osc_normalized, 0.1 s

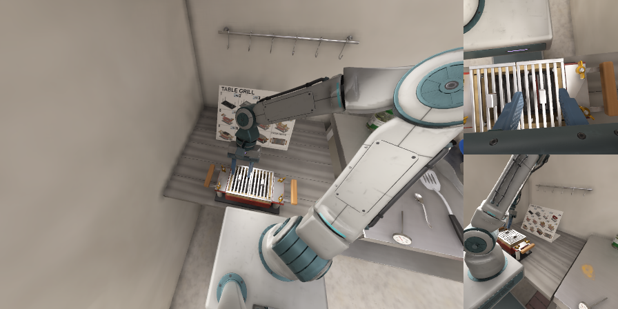R 281 182 189, -36 2 -93, 3 100 1, 50. Base. Camera -5 164 719, 56 11 -82, 19 -98 0

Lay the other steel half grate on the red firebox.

[-0.042, -0.033, 0.116, 0.000, 0.000, 0.000, 0.10, 0.000, 0.000, 0.000]
